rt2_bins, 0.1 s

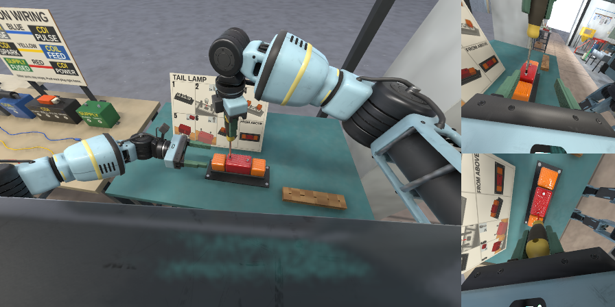R 448 29 253, 1 0 -100, -92 -40 -1, 32. L 420 113 147, 0 -99 -16, -100 0 -1, 70. Base. Head 4 52. Camera 83 5 597, 62 4 -79, 6 -100 0

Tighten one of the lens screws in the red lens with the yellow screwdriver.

0 128 128 129 128 128 144 201 128 128 128 128 128 128 94 128 128 128 128 128
